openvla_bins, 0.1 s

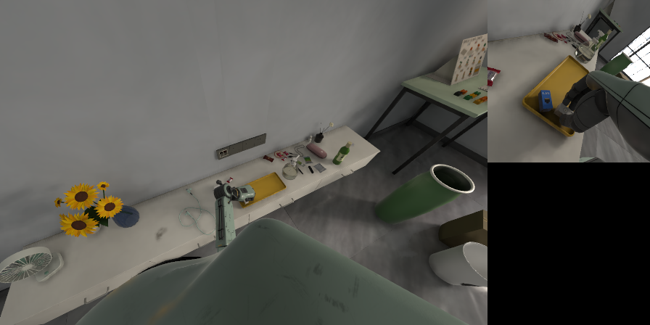R 8 216 984, 3 61 79, 87 -41 28, 19, tips 20 37 149, 30 76 150, 9 74 150, -13 49 72. Base. Head -59 52. Camera 940, 0 -62 -78

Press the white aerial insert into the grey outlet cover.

128 125 124 128 128 128 8 128 128 128 128 128 128 128 128 128 128 128 126 128 128 128 128 128
